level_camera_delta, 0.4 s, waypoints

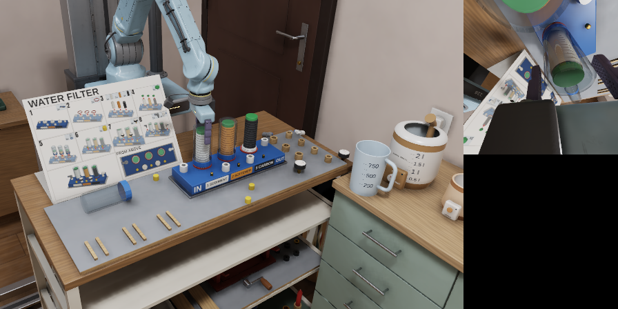R -66 622 1200, 0 100 0, 36 0 -93, 72. Base. Camera 1584, 3 51 86, 100 -5 0

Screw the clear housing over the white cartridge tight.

R480500478500399500500
